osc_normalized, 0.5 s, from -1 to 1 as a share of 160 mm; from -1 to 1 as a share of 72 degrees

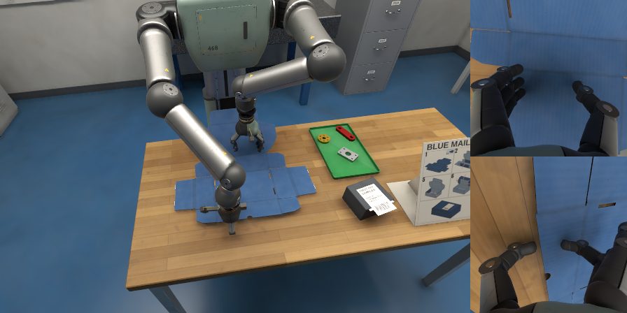R 550 -80 10, -24 1 -97, -97 3 24, 35, tips 0 -27 129, 23 103 129, 0 26 131, -23 101 131. L 262 40 81, 1 1 -100, -4 -100 -1, 80, tips 0 49 145, 23 -48 146, 0 -48 147, -23 -48 147. Base. Camera 1056 -104 869, -69 8 -72, 16 99 -4

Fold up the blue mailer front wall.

[-0.146, 0.002, -0.010, 0.005, -0.022, 0.000, 0.45, 0.000, 0.000, 0.000, 0.000, 0.000, 0.000, 0.000, 0.000, 0.000, 0.000, 0.000, 0.000, -0.003, -0.004, -0.006, 0.000, 0.000, 0.000, -0.27, 0.000, 0.000, 0.000, 0.000, 0.000, 0.000, 0.000, 0.000, 0.000, 0.000, 0.000, 0.000, 0.000, 0.000, 0.000]
